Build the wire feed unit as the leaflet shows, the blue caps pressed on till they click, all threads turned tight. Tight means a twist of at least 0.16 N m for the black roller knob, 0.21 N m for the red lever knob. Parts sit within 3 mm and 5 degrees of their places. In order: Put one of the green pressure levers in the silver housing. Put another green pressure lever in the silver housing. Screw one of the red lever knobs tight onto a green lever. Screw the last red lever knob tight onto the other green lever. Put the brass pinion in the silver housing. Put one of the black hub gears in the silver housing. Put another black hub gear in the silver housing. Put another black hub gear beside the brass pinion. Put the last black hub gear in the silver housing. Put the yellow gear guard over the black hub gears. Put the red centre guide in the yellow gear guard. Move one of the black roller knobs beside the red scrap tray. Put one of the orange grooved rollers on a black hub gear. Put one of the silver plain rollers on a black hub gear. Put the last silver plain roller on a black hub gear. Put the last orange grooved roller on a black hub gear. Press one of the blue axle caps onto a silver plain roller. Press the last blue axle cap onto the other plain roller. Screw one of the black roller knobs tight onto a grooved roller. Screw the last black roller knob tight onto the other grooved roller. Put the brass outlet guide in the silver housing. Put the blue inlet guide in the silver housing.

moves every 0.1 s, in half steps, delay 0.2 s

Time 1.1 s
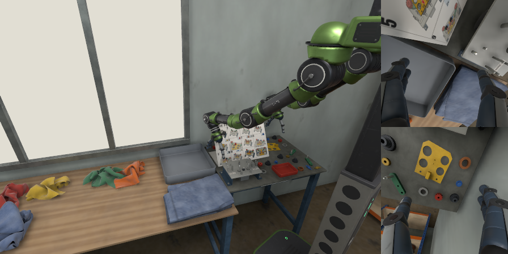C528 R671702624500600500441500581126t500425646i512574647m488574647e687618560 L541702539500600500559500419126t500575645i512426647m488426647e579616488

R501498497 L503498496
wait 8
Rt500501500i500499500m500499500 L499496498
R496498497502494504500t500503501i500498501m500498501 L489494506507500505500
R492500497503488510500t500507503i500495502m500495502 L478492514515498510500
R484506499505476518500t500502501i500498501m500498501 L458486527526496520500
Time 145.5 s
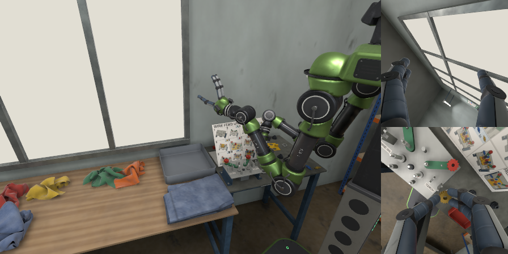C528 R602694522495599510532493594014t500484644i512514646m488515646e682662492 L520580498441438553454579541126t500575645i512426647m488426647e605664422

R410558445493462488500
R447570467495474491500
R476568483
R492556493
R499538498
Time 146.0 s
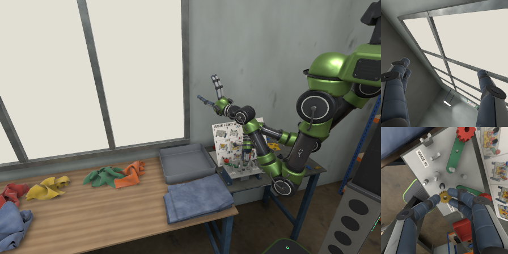C528 R584705512501600505508495600014t500484644i512514646m488515646e665656495 L520581497441438553454579541126t500575645i512426647m488426647e605664422

R502520499
hold
R502502499501500502500
hold
hold
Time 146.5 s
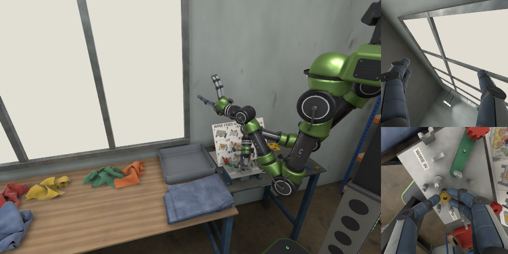C528 R583710512501600505507495600014t500484644i512514646m488515646e665656495 L520580497441438553454579541126t500575645i512426647m488426647e605664422

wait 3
R504500500
hold
R504502500
R504504498
R504508498
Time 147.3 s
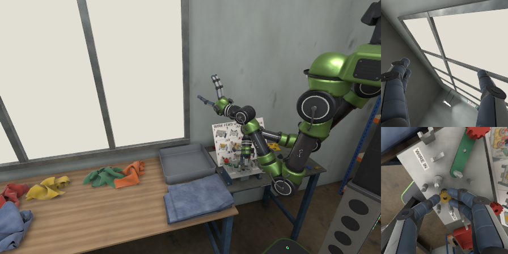C528 R583711512500600505507495600014t500484644i512514646m488515646e665656495 L520580497442438553454579541126t500575645i512426647m488426647e605664422

R502510499
R502510499
R502512499t500507498m500491497
R502512499
R502510499
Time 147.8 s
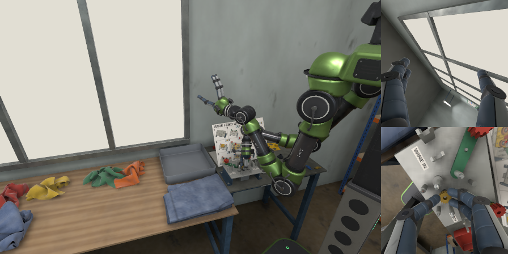C528 R583713512500600505508495600014t500484644i512514646m488515646e665656495 L520580497442438553454579541126t500575645i512426647m488426647e605664422

hold
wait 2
Rt500506498i500496498m500494497
R502500499500502500500t500502499i500499499m500498499
Rt500499500i500501500m500501500
R502496499500500500500t500498500i500502500m500502500
